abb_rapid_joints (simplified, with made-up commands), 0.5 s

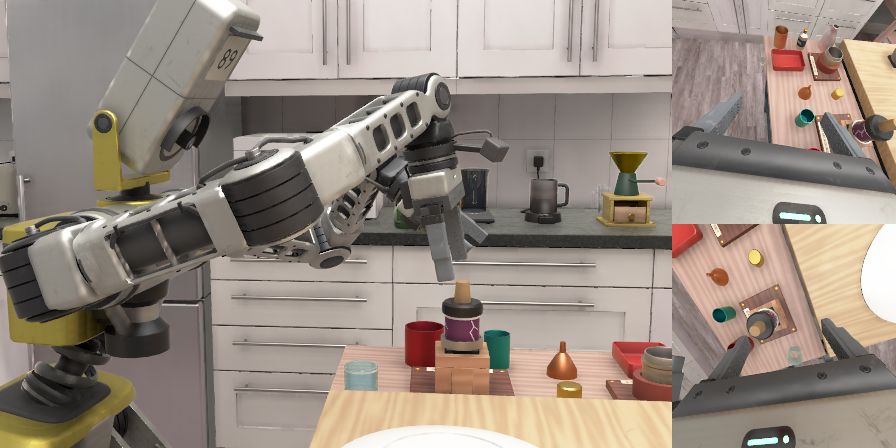R joints 109 8 -78 74 -85 102 70, 481 15 197, 20 5 -98, -4 -100 -6, 99. L joints 52 61 -21 128 -121 89 38, 480 277 180, 79 -9 -61, -12 -99 0, 110. Torso joints 224. Base. Camera 600 -1003 397, -26 96 -15, 97 26 -1
T_ROB_R: MoveAbsJ [108.5,8.0,-78.1,74.1,-85.4,101.8,70.5], v10, fine, tool0;
T_ROB_R: g_MoveTo 99.0;
T_ROB_L: MoveAbsJ [52.3,61.0,-21.4,127.6,-121.3,88.9,38.3], v10, fine, tool0;
T_ROB_L: g_MoveTo 110.0;
Set_torso [224.3];
Set_base [0.0,0.0,0.0];

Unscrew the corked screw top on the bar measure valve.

T_ROB_R: MoveAbsJ [106.8,-7.9,-80.9,48.7,-82.2,105.6,70.0], v300, fine, tool0;
T_ROB_L: MoveAbsJ [52.2,61.1,-21.3,127.7,-121.3,88.8,38.3], v10, fine, tool0;
Set_base [-0.2,0.0,0.0];
